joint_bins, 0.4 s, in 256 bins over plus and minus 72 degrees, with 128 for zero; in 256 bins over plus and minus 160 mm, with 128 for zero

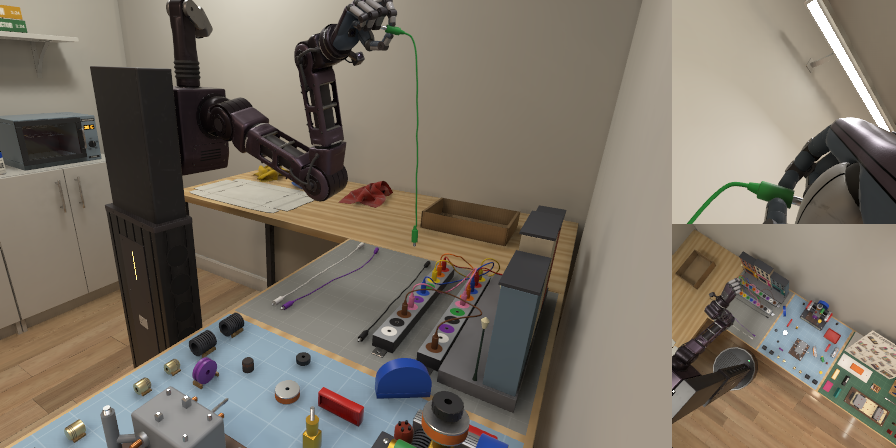R joints 11 64 89 121 -8 -73 -7, 17 -658 559, -15 -94 -30, -13 -28 95, 2, tips 16 28 90, 15 48 91, 5 38 53, -8 36 47, -19 35 43. Torso joints 663. Base. Camera -612 -1045 490, 74 58 -35, 63 -78 3

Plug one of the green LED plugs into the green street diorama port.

128 128 128 128 128 128 128 0 128 128 128 128 128 128 128 128 128 128 128 128 128 128 128 128 128 128 128
